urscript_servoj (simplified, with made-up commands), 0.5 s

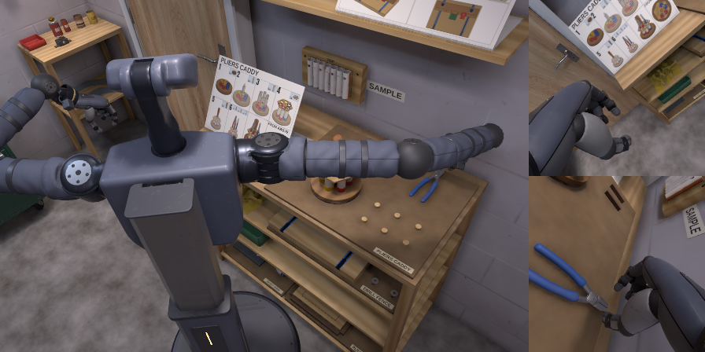R joints 82 104 -106 47 151 -71 -117, 248 -780 85, 17 -20 -96, 78 63 1, 22, tips 15 21 125, 15 72 125, 6 44 74, -10 40 66, -21 39 60. L joints 120 84 -104 119 112 -67 -19, 427 297 253, 0 0 -100, -60 80 0, 20, tips 15 -22 125, 15 -72 125, 6 -44 74, -10 -40 66, -21 -39 59. Torso joints 714. Base. Camera -648 -220 1004, 71 1 -70, -7 -99 -9
right: servoj([1.4242, 1.8158, -1.8573, 0.8266, 2.6294, -1.2369, -2.0484])
right: rq_move(196)
right: set_thumb([0.015, 0.021, 0.125])
right: set_index([0.015, 0.072, 0.125])
right: set_middle([0.006, 0.044, 0.074])
right: set_ring([-0.010, 0.040, 0.066])
right: set_little([-0.021, 0.039, 0.060])
left: servoj([2.1022, 1.4639, -1.8215, 2.0738, 1.9584, -1.1688, -0.3288])
left: rq_move(201)
left: set_thumb([0.015, -0.022, 0.125])
left: set_index([0.015, -0.072, 0.125])
left: set_middle([0.006, -0.044, 0.074])
left: set_ring([-0.010, -0.040, 0.066])
left: set_little([-0.021, -0.039, 0.059])
set_torso([0.714])
set_base([0.000, 0.000, 0.0000])

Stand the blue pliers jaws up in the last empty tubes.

right: servoj([1.6682, 1.7431, -2.1895, 0.6645, 2.7216, -1.2727, -2.1691])
right: set_index([0.015, 0.073, 0.125])
right: set_middle([0.006, 0.044, 0.075])
left: servoj([2.0909, 1.4637, -1.8124, 2.0745, 1.9557, -1.1682, -0.3280])
left: set_index([0.015, -0.071, 0.125])
left: set_middle([0.006, -0.044, 0.075])
set_torso([0.715])
set_base([0.000, 0.000, 0.0002])
